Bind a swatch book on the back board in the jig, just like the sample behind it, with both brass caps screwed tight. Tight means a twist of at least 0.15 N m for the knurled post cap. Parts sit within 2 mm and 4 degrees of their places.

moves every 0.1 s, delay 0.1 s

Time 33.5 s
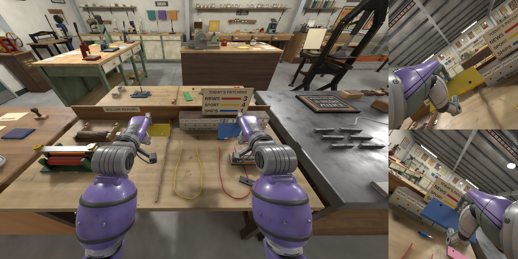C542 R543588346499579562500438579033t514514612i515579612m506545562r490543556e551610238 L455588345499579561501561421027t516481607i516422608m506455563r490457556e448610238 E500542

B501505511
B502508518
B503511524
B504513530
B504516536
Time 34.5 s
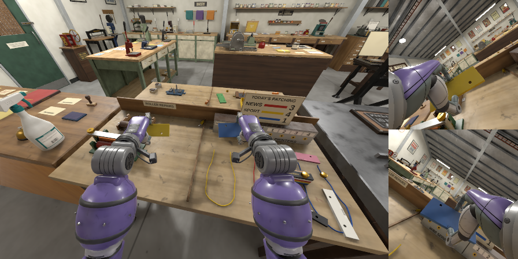C542 R543588346499579562500438579033t514514612i515579612m506545562r490543556e550610239 L455588345499579562501562421027t516481607i516422608m506455563r490457556e447610238 E500542

B506530568
B507531570
B507534575
B507534576
B507536580
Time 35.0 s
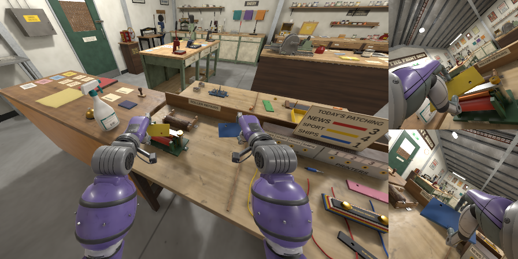C542 R543588346499579562500438579033t514514612i515579612m506545562r490543556e550610238 L455588345500579561501561421027t516481607i516422608m506455563r490457556e447610237 E500542

B508536581
B508537582
B508538584
B507538584
B507537583
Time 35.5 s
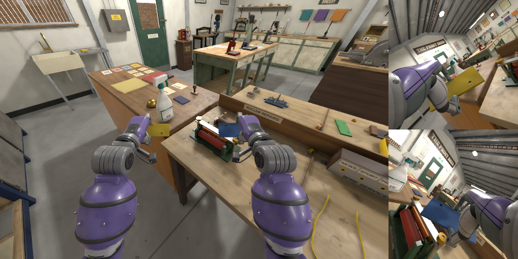C542 R543588346499579562500438579033t514514612i515579612m506545562r490543556e550610238 L455588345500579561501561421027t516481607i516422608m506455563r490457556e447610237 E500542

L500499499 B507537582
B508536579
B508535579
B507534577
B506532572
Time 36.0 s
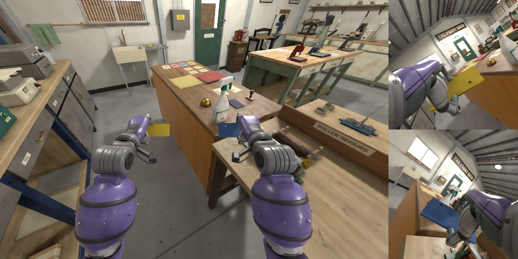C542 R543588346499579562500438579033t514514612i515579612m506545562r490543556e551610238 L455588345500579561501561421027t516481607i516422608m506455563r490457556e447610238 E500542

B507531570
B507530566
B506527560
B506525556
Rt501515496 B505523552
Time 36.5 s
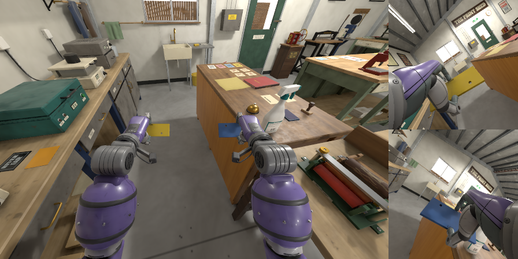C542 R543588346499579562500438579033t514514612i515579612m506545562r490543556e551610238 L455588345500579561501561421027t516481607i516422608m506455563r490457556e448610237 E500542

B505521546
B504518539
B504515534
B503511527
B502509521
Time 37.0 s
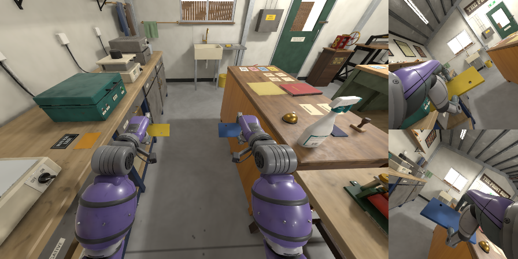C542 R543588346499579562500438579033t515514611i515579612m506545562r490543556e551610238 L455588345500579561501561421027t516481607i516422608m506455563r490457556e448610238 E500542

B502506515
B501503508
hold
hold
hold
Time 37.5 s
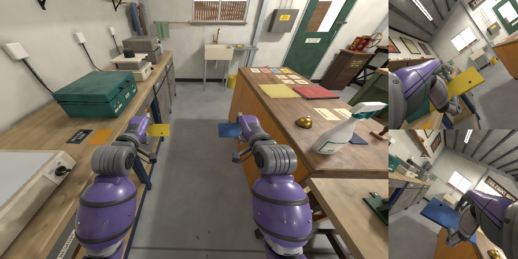C542 R543588346499579562500438579033t515514611i515579612m506545562r490543556e551610238 L455588345500579561501561421027t516481607i516422608m506455563r490457556e448610238 E500542

hold
hold
B501500500
B504500500
B509500500
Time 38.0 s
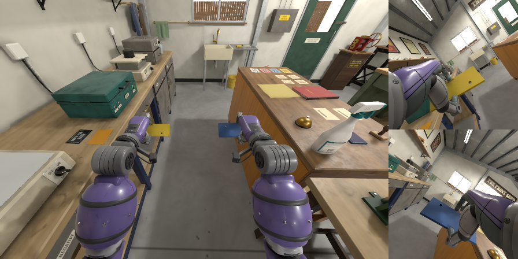C542 R543588346499579562500438579033t515514611i515579612m506545562r490543556e551610239 L455588345499579561501561421027t516481607i516422608m506455563r490457556e448610238 E500542

B514500500
B519499500
B524499499
B528499499
B533500499
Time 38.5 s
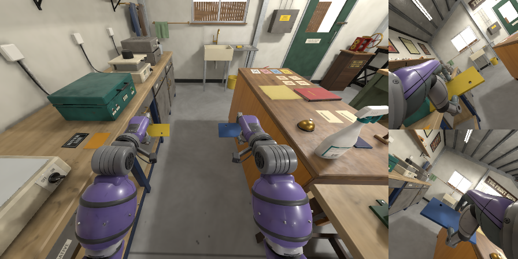C542 R543588346499579562500438579033t515514611i515579612m506545562r490543556e551610239 L455588346499579562501562421027t516481607i516422608m506455563r490457556e448610238 E500542

B537500499
B541499499
B546499499
B550499499
B552499499
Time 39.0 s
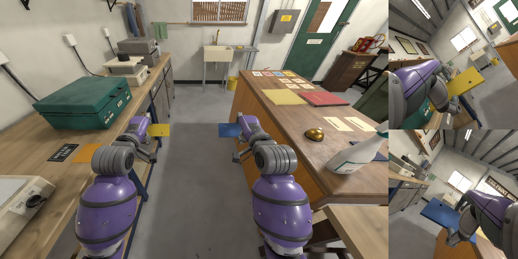C542 R543588346499579562500438579033t515514611i515579612m506545562r490543556e551610239 L455588346499579562501562421027t516481607i516422608m506455563r490457556e447610238 E500542

B555499499
B558498499
B562498499
B566499499
B567499499
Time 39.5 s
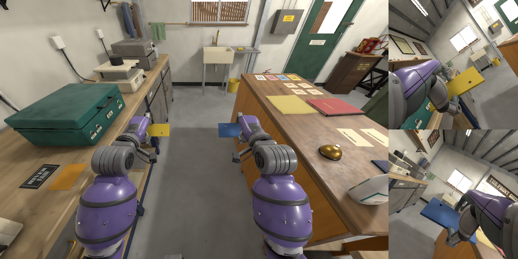C542 R543588347499578562500438578033t515514611i515579612m506545562r490543556e551610239 L455588346499579562501562421027t516481607i516422608m506455563r490457556e447610238 E500542

B568498499
B571498498
B572499498
B573499499
B573498499
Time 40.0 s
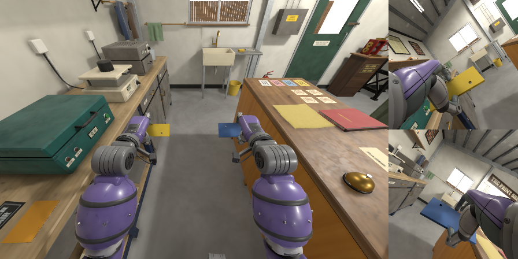C542 R543588346499579562500438579033t515514611i515579612m506545562r490543556e550610239 L455588345499579561501561421027t516481607i516422608m506455563r490457556e447610238 E500542

B573498498
B573498498
B574498499
Lt499487495i503516495 B572499499
B572499499
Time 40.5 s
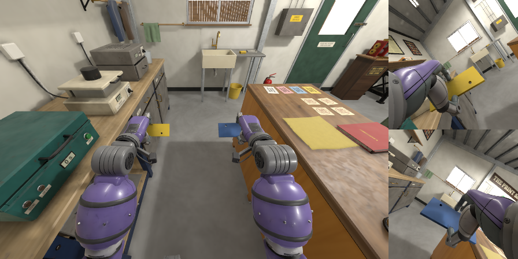C542 R543588346499579562500438579033t515514611i515579612m506545562r490543556e551610238 L455588345499579561501561421027t516481607i516422608m506455563r490457556e448610238 E500542

B570498498
B568498498
B567499499
B566499499
B562499499
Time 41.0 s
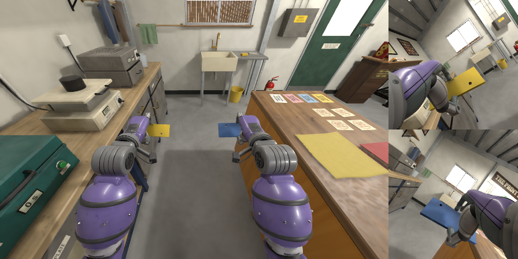C542 R543588346499579562500438579033t515514611i515579612m506545562r490543556e550610239 L455588346499579562501562421027t515481607i517422608m506455563r490457556e447610238 E500542

B558499499
B555498499
B553498499
B549499499
B545499499
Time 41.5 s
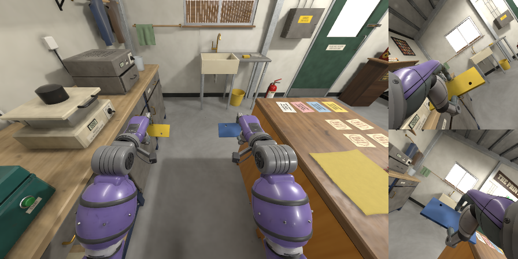C542 R543588346499579562500438579033t515514611i515579612m506545562r490543556e551610238 L455588345499579561501561421027t515481607i517422608m506455563r490457556e447610238 E500542

B541499499
B536499499
B532500499
B528500500
B523500500
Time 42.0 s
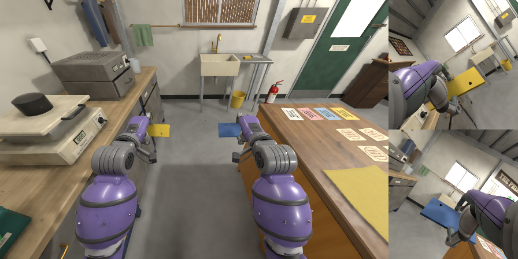C542 R543588346499579562500438579033t515514611i515579612m506545562r490543556e551610238 L455588345499579561501561421027t515481607i517422608m506455563r490457556e447610238 E500542

Lt502487495 B518499499
B513499499
B509500500
hold
B503500500
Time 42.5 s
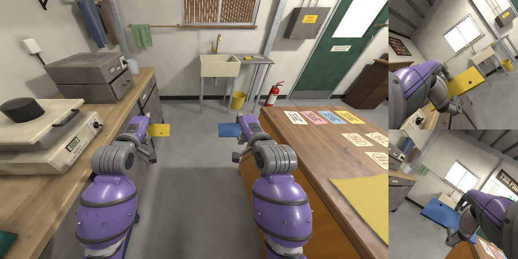C542 R543588346499579562500438579033t515514611i515579612m506545562r490543556e550610238 L455588345499579561501561421027t516481607i517422608m506455563r490457556e447610238 E500542

B506500500
B511500500
B516499500
B522499499
B527499499
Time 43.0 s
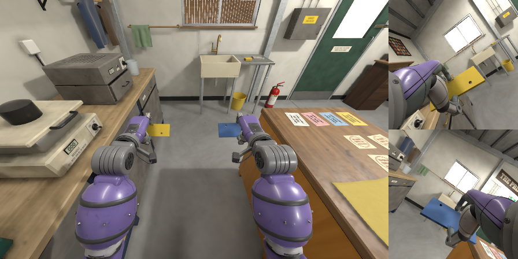C542 R543588346499579562500438579033t515514611i515579612m506545562r490543556e551610239 L455588345499579562501562421027t516481607i517422608m506455563r490457556e448610238 E500542

B532500499
B536500499
B540499499
B544499499
B547499499
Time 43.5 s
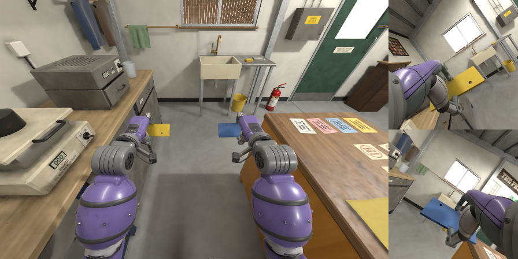C542 R543588346499579562500438579033t515514611i515579612m506545562r490543556e551610239 L455588345499579562501562421027t516481607i517422608m506455563r490457556e448610238 E500542

B551499499
Rt501515498 B556499499
B560498499
B562498499
B564499498
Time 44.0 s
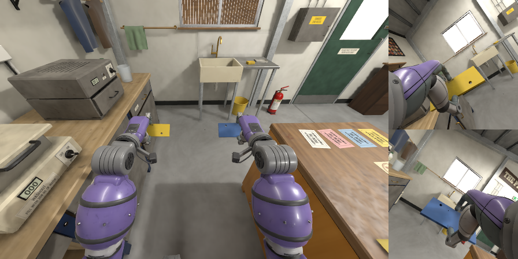C542 R543588346499579562500438579033t515514612i515579612m506545562r490543556e551610239 L455588345499579562501562421027t516481607i517422608m506455563r490457556e448610238 E500542

B566499498
B568498499
B570498499
B572498498
B573498498
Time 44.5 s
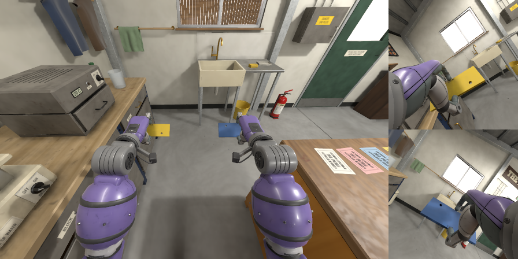C542 R543588346499579562500438579033t515514612i515579612m506545562r490543556e551610239 L455588345499579561501561421027t516481607i517422608m506455563r490457556e447610238 E500542

B573499498
B572499498
B573498499
B573498499
B573498498
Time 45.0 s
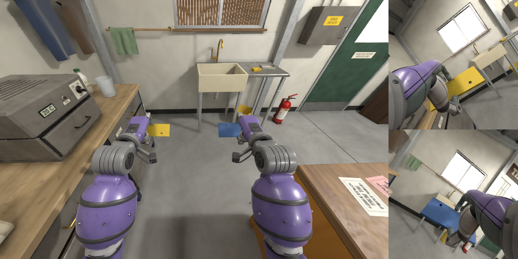C542 R543588346499579562500438579033t515514612i515579612m506545562r490543556e551610239 L455588346499579561501561421027t516481607i517422608m506455563r490457556e448610238 E500542

B571499498
B570499498
B568498499
B566498499
B563499499
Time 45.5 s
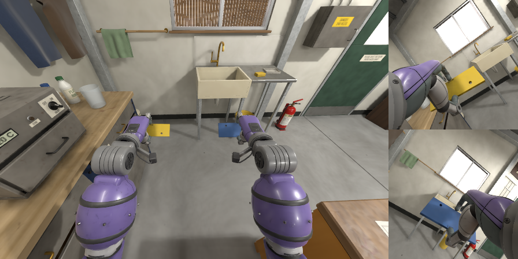C542 R543588346499579562500438579033t515514612i515579612m506545562r490543556e551610239 L455588345499579561501561421027t516481607i517422608m506455563r490457556e448610238 E500542

B560499498
B558499498
B554499499
B550499499
B547498499
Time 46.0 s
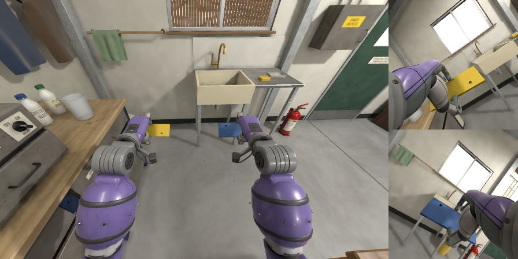C542 R543588346499579562500438579033t515514612i515579612m506545562r490543556e551610238 L455588345499579561501561421027t516481607i517422608m506455563r490457556e448610237 E500542

B543499499
B538499499
B534499499
B530499499
B525500500
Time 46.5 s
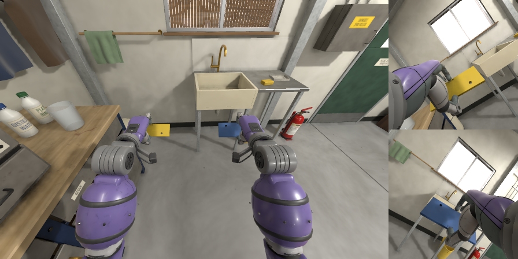C542 R543588346499579562500438579033t515514612i515579612m506545562r490543556e551610238 L455588345499579561501561421027t516481607i517422608m506455563r490457556e448610237 E500542

B520500500
B514500500
B509500500
B504500500
B502499498
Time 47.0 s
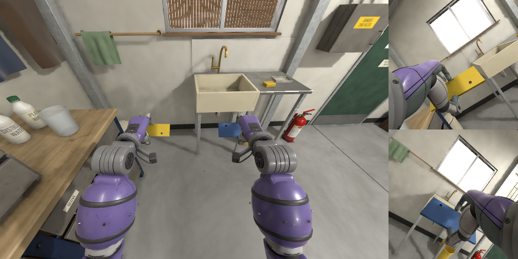C542 R543588346499579562500438579033t515514612i515579612m506545562r490543556e551610238 L455588345499579561501561421027t516481607i517422608m506455563r490457556e448610237 E500542

B504499496
B509498492
Rt500515497i503484494 B514497489
B519496485
B523495482
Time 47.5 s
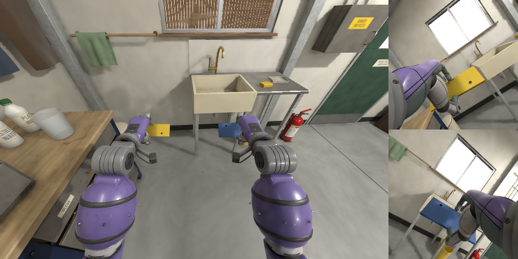C542 R543588346499579562500438579033t515514612i515579612m506545562r490543556e551610239 L455588345499579562501562421027t516481607i517422608m506455563r490457556e448610238 E500542

B527495478
B530494475
B533492472
B538491469
B541491466
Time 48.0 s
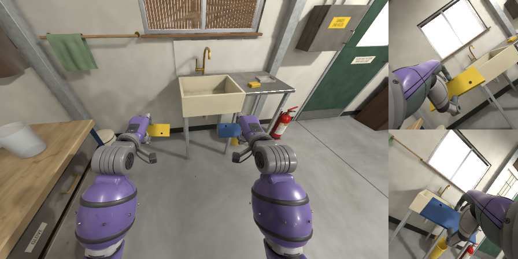C542 R543588346499579562500438579033t515514612i516579612m506545562r490543556e551610239 L455588346499579562501562421027t516481607i517422608m506455563r490457556e448610238 E500542

B545490462
B548489460
B551488458
B554487455
B557486452
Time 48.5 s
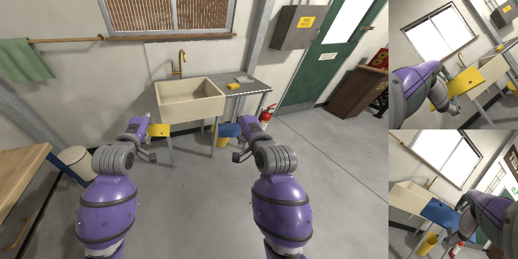C542 R543588346499579562500438579033t515514612i516579612m506545562r490543556e551610238 L455588345499579561501561421027t516481607i517422608m506455563r490457556e448610238 E500542

B560485450
B563484448
B563484447
B564484446
B567483444
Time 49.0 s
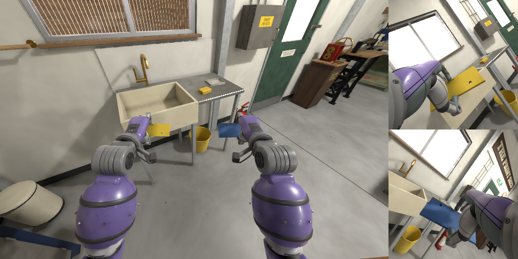C542 R543588346499579562500438579033t515514612i516579612m506545562r490543556e551610238 L455588345499579561501561421027t516481607i517422608m506455563r490457556e448610237 E500542

B567483443
B570482441
B572482440
B571482441
B572482440
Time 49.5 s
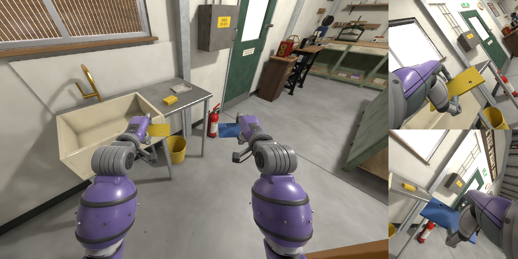C542 R543588346499579562500438579033t515514612i516579612m506545562r490543556e551610238 L455588345499579561501561421027t516481607i517422608m506455563r490457556e448610238 E500542

B571482440
B571482440
B571482441
B570482441
B570482441
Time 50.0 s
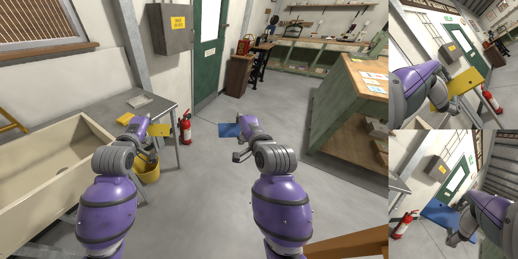C542 R543588346499579562500438579033t515514612i516579612m506545562r490543556e551610238 L455588345499579561501561421027t516481607i517422608m506455563r490457556e448610238 E500542

B568483443
B567483444
B566484445
B564484447
B562485448
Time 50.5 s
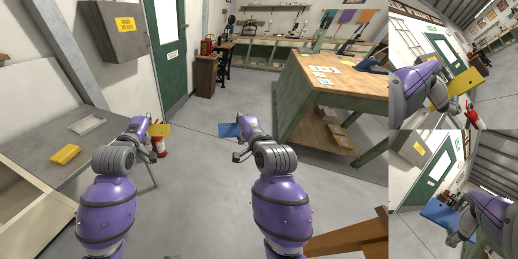C542 R543588346499579562500438579033t515514612i516579612m506545562r490543556e551610238 L455588345499579561501561421027t516481607i517422608m506455563r490457556e448610238 E500542

B560485449
B557486453
B555487454
B552488456
B548489460
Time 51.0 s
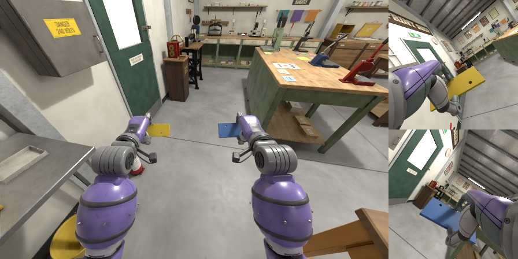C542 R543588346499579562500438579033t515514612i516579612m506545562r490543556e551610239 L455588346499579561501561421027t516481607i517422608m506455563r490457556e448610238 E500542

Rt501515498 B545489462
B542490465
B538491469
B535492471
B531493474
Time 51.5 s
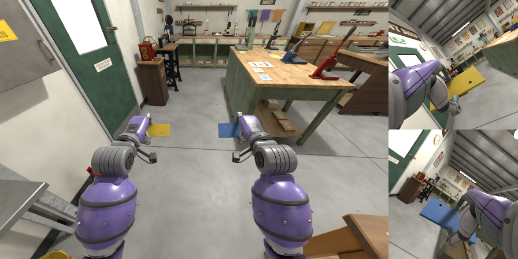C542 R543588346499579562500438579033t515514612i516579612m506545562r490543556e551610238 L455588345499579561501561421027t516481607i517422608m506455563r490457556e447610237 E500542

B527495477
B523496481
B519496484
B515497488
Rt502516497 B510498492
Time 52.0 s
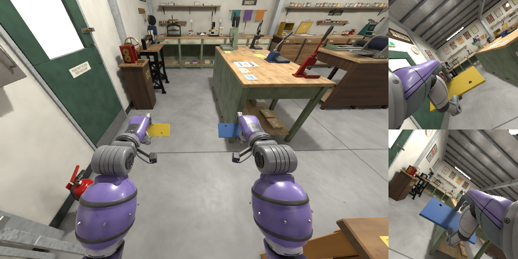C542 R543588346499579562500438579033t515514612i516579612m506545562r490543556e551610238 L455588345499579561501561421027t517481607i517422608m506455563r490457556e448610238 E500542

B506499495
Ri501485495
hold
hold
hold
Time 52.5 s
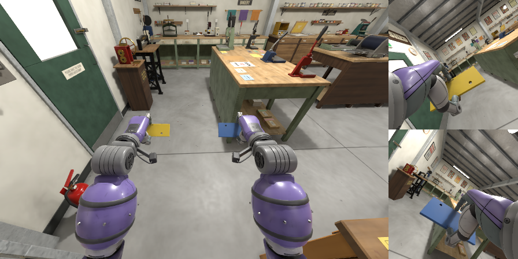C542 R543588346499579562500438579033t516514612i515579612m506545562r490543556e551610238 L455588345499579561501561421027t517481607i517422608m506455563r490457556e448610238 E500542

hold
hold
B503500498
B507501494
B512502490
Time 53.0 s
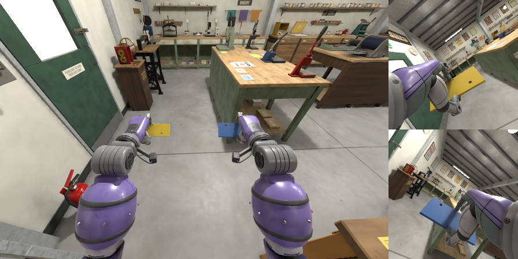C542 R543588346499579562500438579033t516514612i515579612m506545562r490543556e551610239 L455588346499579562501562421027t517481607i517422608m506455563r490457556e448610238 E500542

Lt501486495i501516495 B517503487
Rt499516497 B521503484
B525504480
B529504477
B533505474
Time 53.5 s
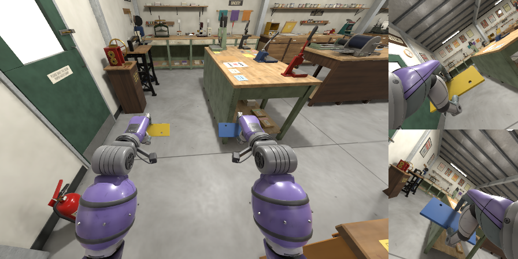C542 R543588346499579562500438579033t515514612i515579612m506545562r490543556e551610239 L455588346499579562501562421027t517481607i516422608m506455563r490457556e447610238 E500542

B537505471
B541506468
B545506464
B548506461
B551506460
